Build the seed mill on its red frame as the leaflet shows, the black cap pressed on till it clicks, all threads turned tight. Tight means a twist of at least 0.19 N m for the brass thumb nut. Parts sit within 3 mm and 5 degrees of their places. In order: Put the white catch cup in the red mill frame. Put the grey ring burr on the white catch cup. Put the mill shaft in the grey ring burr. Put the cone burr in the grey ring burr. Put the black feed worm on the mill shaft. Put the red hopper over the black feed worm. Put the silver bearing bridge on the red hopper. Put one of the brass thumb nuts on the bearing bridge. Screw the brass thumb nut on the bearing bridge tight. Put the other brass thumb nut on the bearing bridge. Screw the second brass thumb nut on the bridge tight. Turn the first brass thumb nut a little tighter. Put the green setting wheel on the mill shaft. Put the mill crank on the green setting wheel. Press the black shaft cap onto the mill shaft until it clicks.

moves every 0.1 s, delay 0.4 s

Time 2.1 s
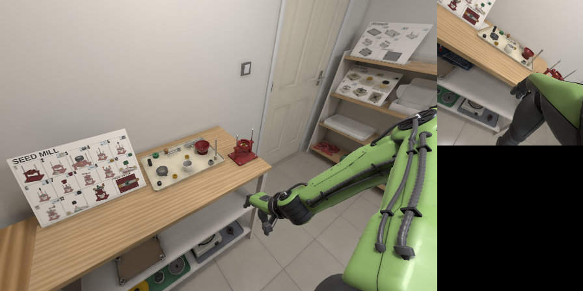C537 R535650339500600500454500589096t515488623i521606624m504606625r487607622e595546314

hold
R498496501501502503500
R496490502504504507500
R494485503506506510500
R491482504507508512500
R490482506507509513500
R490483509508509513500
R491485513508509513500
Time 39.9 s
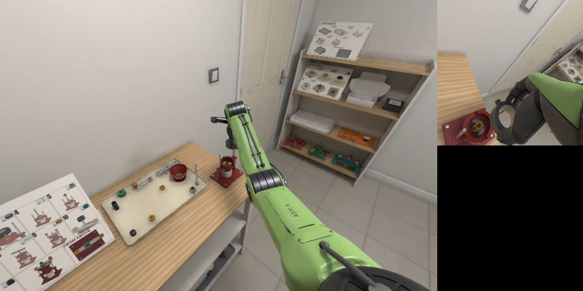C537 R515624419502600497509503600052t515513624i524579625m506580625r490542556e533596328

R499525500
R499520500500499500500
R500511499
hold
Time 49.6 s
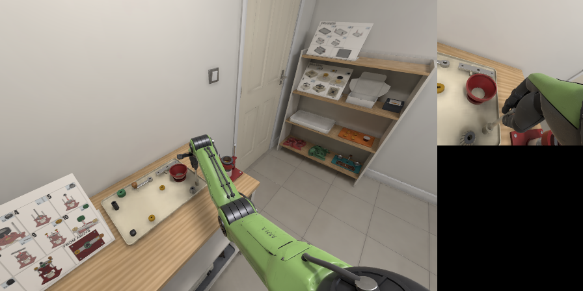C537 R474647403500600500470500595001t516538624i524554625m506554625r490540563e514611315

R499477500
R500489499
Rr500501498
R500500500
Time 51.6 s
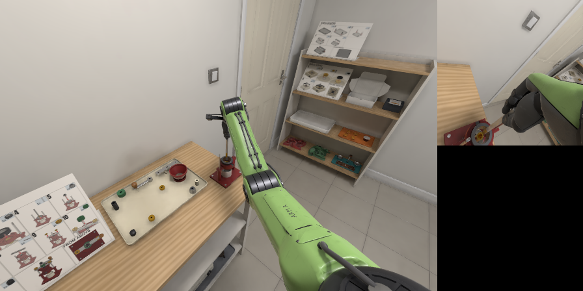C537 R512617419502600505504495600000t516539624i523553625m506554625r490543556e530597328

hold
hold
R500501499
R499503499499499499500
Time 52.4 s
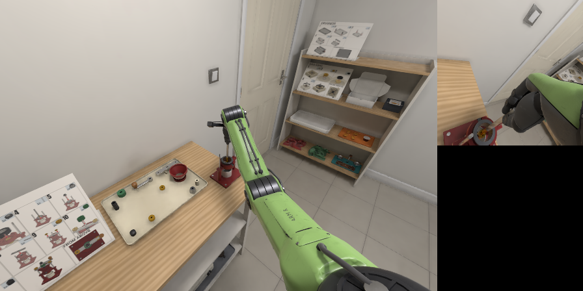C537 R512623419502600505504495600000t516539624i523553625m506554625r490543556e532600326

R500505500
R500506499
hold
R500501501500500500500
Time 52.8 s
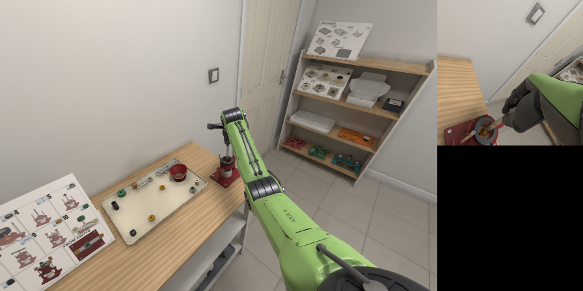C537 R512625419503600505503495600000t516539624i523553625m506554625r490543556e532601326

R500501501499500500500
hold
hold
R500501499
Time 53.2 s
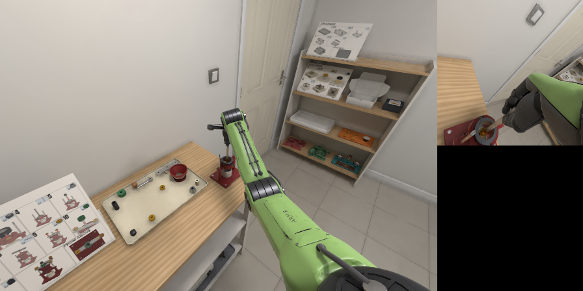C537 R512625420503600506503494600000t516539624i523553625m506554625r490543556e532601326

hold
R500501500
R500498500501500500500
R501494500502501500500
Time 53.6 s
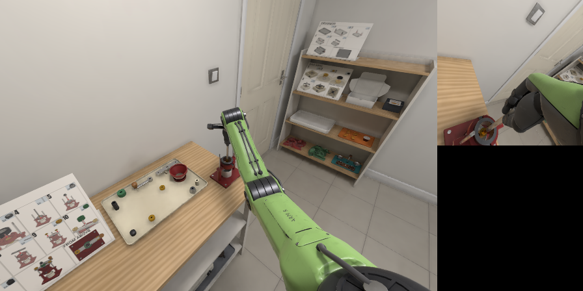C537 R512625420503600505503495600000t516539624i523553625m506554625r490543556e532601326

R501493500
hold
hold
hold
hold
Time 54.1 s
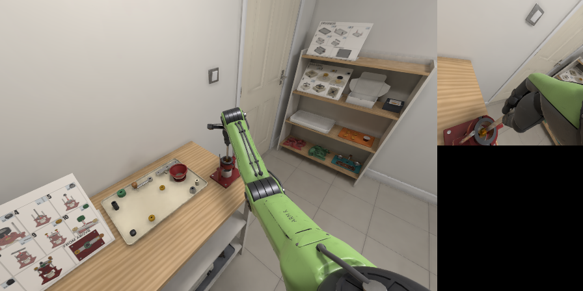C537 R512624419503600506503494600000t516539624i523553625m506554625r490543556e532602325

hold
R500500500500500500500
R499501500
R498502500500499500500
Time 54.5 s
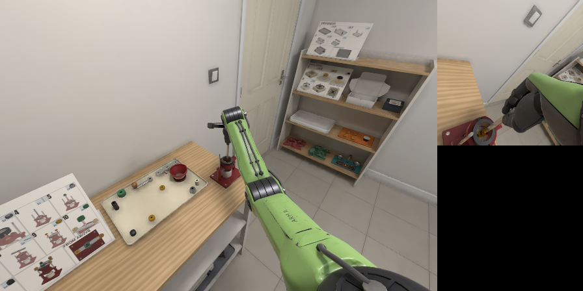C537 R513623419503600506503493600000t516539624i523553625m506554625r490543556e532601326

R499503500
R499504499500499499500
R500504499
R500504500
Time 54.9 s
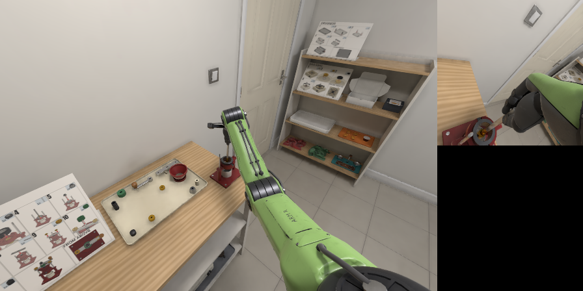C537 R512624419503600506503494600000t516539624i523553625m506554625r490543556e532601326

R500505500
hold
R499502499
hold
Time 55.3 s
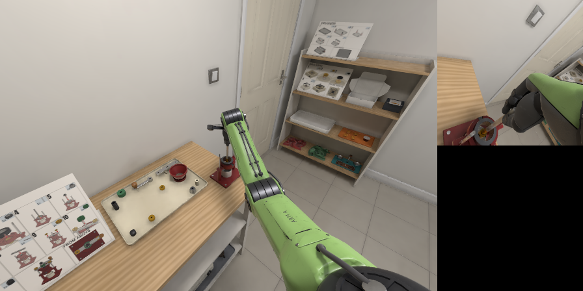C537 R512625419503600506502493600000t516539624i523553625m506554625r490543556e532602325

hold
R500499500
R500501500
R500507500
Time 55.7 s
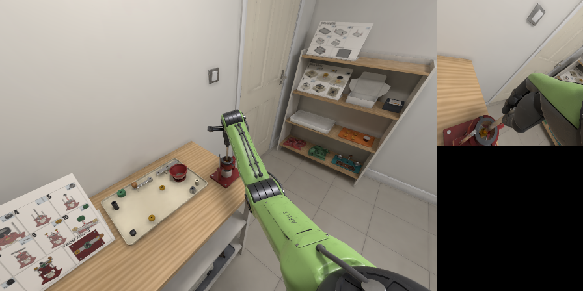C537 R512627419503600506502494600000t516539624i523553625m506554625r490543556e532602325

R500511499
R500510499
R500506500
hold
hold
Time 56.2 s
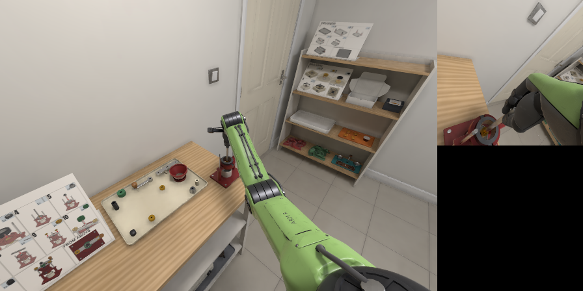C537 R512629419503600506502494600000t516539624i523553625m506554625r490543556e532603325

hold
Ri499496499m500496498
R500500500t500503499i500501500m500501499r500499503
Rt499495500i500508500m500507500r500499505
Rt499491501i501510500m500510500r500496508
Rt499490501i500510500m500509500r500498507
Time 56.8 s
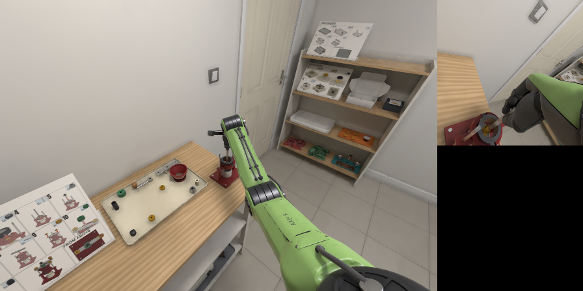C537 R512631419503600506502494600000t516539624i523553625m506554625r490543556e533604324

Ri500506500r500499505
Rt500498500i500502500m500501500
hold
R499496499
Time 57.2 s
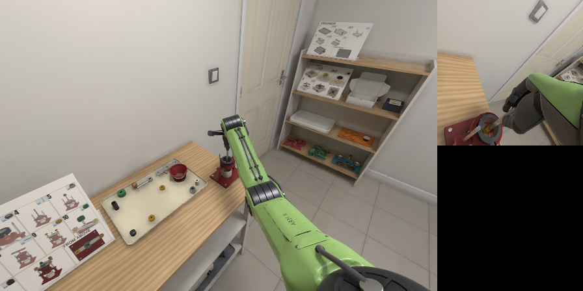C537 R512632419503600506502493600010t515535624i524559625m506560625r490541561e532604324

R499488499
R499478499
R499468498
R505467498500502500500
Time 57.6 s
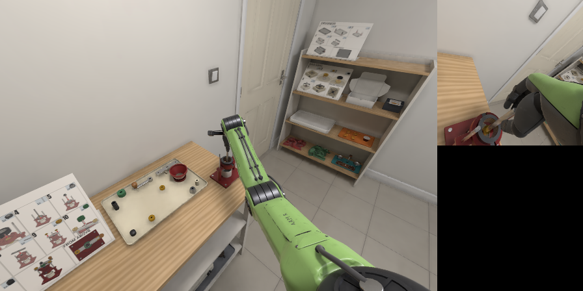C537 R512632419503600506502493600021t515529624i524565625m506564625r490540566e532604324

R521474500499507501500
R537487501497512501500
R546501502496516501500
R549512501497517502500
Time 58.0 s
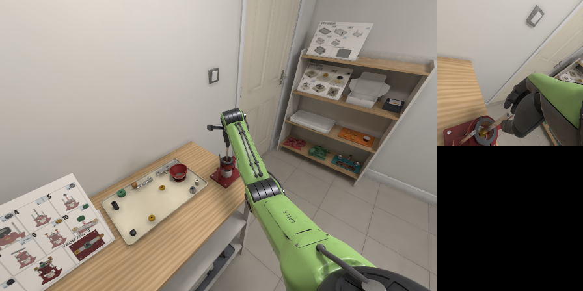C537 R512623419503600507502493600020t515530624i524565625m506564625r490540566e532602326

R547517499497517501500
R544519496496517502500
R540519494496517502500
R536520492497517502500
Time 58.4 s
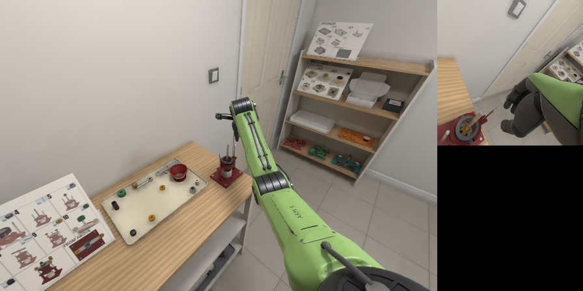C537 R525617419503600503518497598020t515530624i524565625m506564625r490540566e538598328

R531520490497517503500
R526521489497517503500
R520522488497517503500
R515524486497517503500
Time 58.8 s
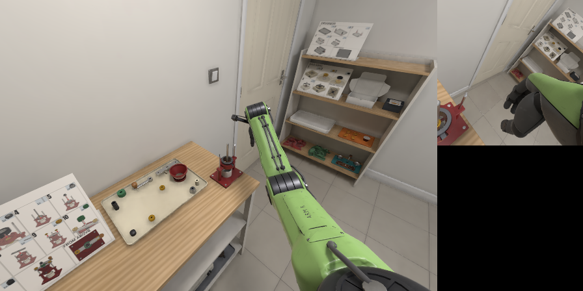C537 R544624418500600497542503591020t515530624i524565625m506564625r490540566e547598327

R508524486497516504500
R502524485497516504500
R495522486498514504500
R492520487498512504500
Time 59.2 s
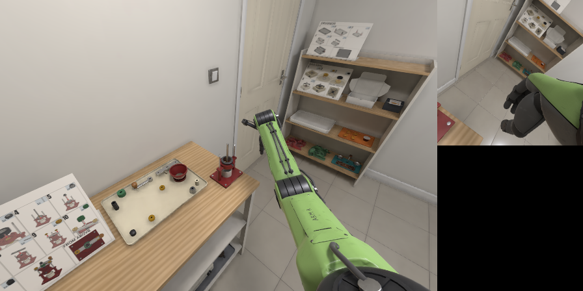C537 R555634413494600493564509577020t515530624i524565625m506564625r490540566e552600325

R490518488498511503500
R491515491499508503500
R494508495500504501500
hold
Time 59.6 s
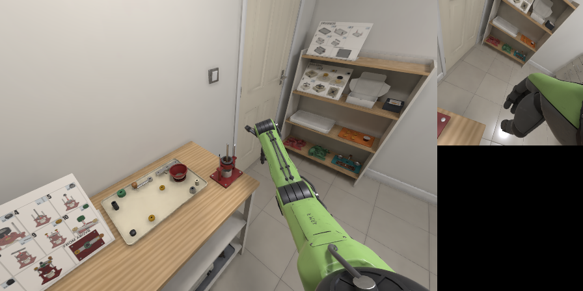C537 R556644407486599492579516559020t515530624i524565625m506564625r490540566e553603323

hold
hold
Rt500497501i500504501m500498499
Rt500486502i498516503m499488489
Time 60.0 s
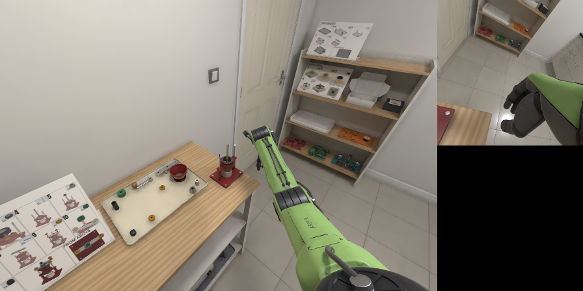C537 R552650404481598493585520549020t515530624i524565625m506564625r490540566e552607321

Rt500471502i496529502m499479471
Rt500465499i493533498m500483462
Rt500471496i494525495m501493463
Ri495513496m501499478
Rt500493498m501500490
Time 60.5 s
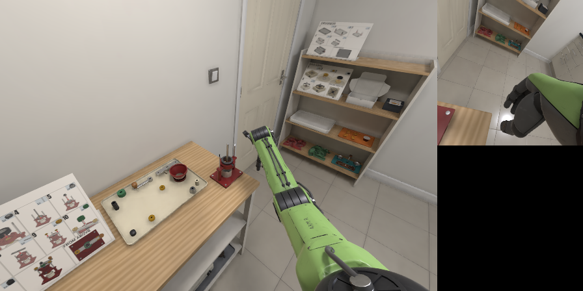C537 R552650404481598493585520549025t515526625i524570627m506560622r490540566e551607321

Rm500500496
hold
Rm500500499
B496500507
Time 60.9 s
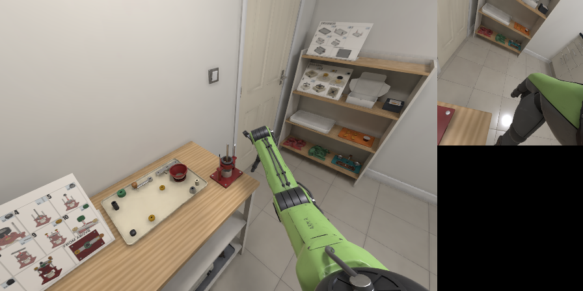C537 R552650404481598493585520549068t515490624i517602625m506544578r490540566e551607321

R500500500 B488500521
R499499499500500500500 B479499538
B470499552
R498498498500500500500 B464498561
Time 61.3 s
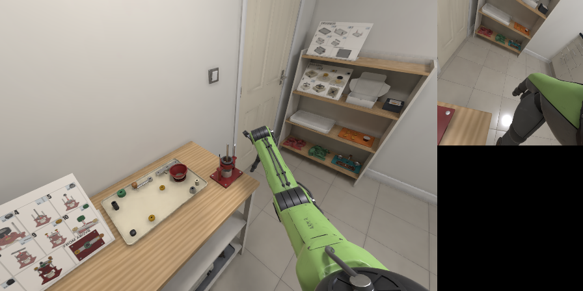C537 R552650404481598493585520549072t515488623i515606624m506544574r490540566e552607321

B461498568
B461497569
B463498565
B467498556
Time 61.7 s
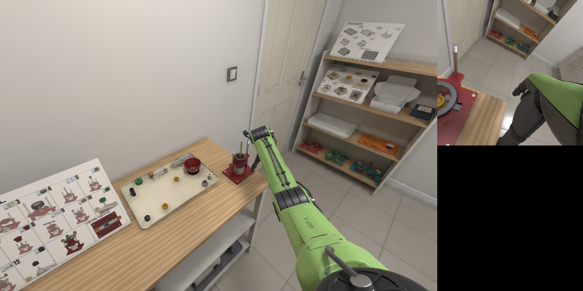C537 R552650403481598492585520549072t515488623i515606624m506544574r490540566e553606322

B474499544
B483499528
R501501501 B494500512
R501502502 B507500511
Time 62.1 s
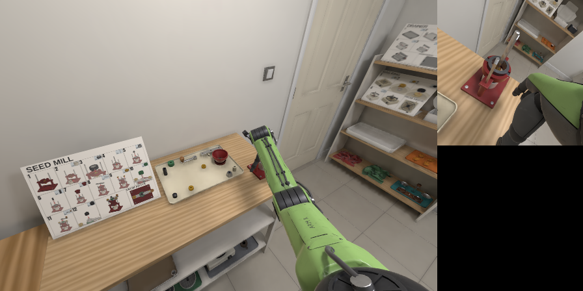C537 R552650404481598492585520549072t515488623i515606624m506544574r490540566e553606322

B520500525
R497501503 B532501544
R495501503 B540502558
B545502564
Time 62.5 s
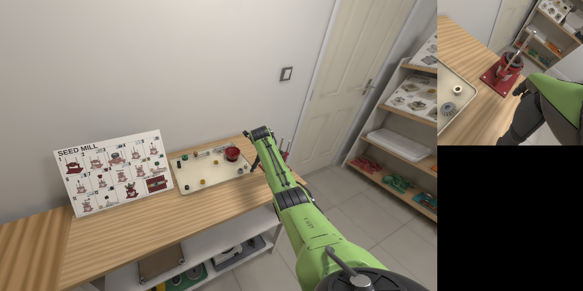C537 R552650404481598493585520549072t515488623i515606624m506544574r490540566e551607322

R498500500 B544502562
B539502555
B529501542
B517501523
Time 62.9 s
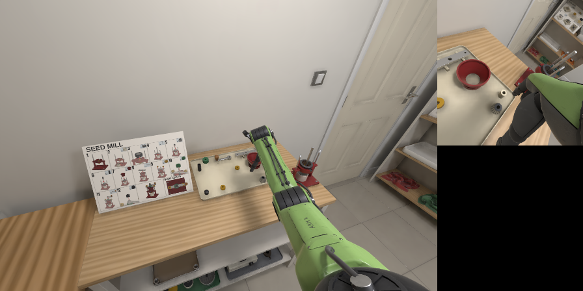C537 R552650404481598492585521549072t515488623i515606624m506544574r490540566e554606318

R503498497
R504498497
hold
hold
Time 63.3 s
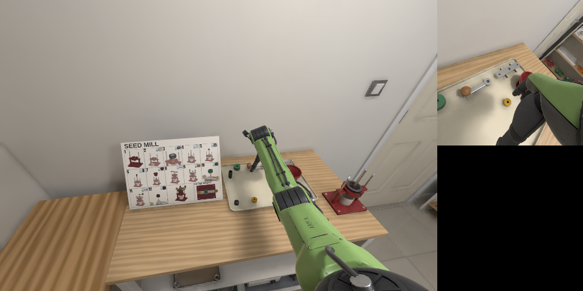C538 R552650403481598492585520549072t515488623i515606624m506544574r490540566e553606319

hold
hold
hold
hold
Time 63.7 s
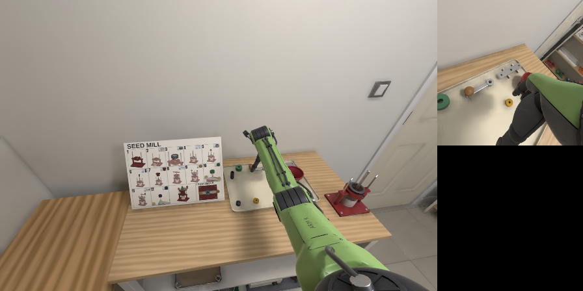C537 R552650404481598493585520549072t515488623i515606624m506544574r490540566e551606322

R514502498501506499500t500508502i499492502
R527504497502512498500t500512502i499489502
R536505495502515498500t500512501i500489501
R539506494502517498500t500511500i500489500
